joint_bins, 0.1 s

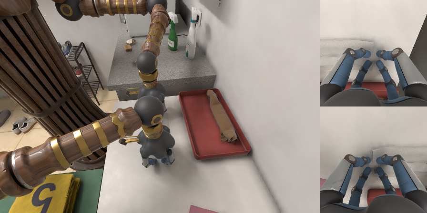R joints 45 82 -95 98 80 -84 -15, 714 -212 840, 3 1 -100, 35 94 2, 29, tips 0 -25 179, 24 0 178, 0 24 178, -24 0 179. L joints 26 89 -103 107 83 -78 62, 613 9 839, 3 1 -100, -94 34 -3, 29, tips 0 25 179, 24 0 178, 1 -23 178, -24 0 179. Torso joints 252. Base. Camera 834 -444 1419, -26 62 -74, 94 33 -5

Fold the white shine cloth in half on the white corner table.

128 128 128 127 128 128 127 52 128 127 128 129 128 128 128 130 128 127 128 128 128 128 128 128 128 128 128 54 128 129 128 130 128 128 128 126 128 127 128 128 128 128 128 128
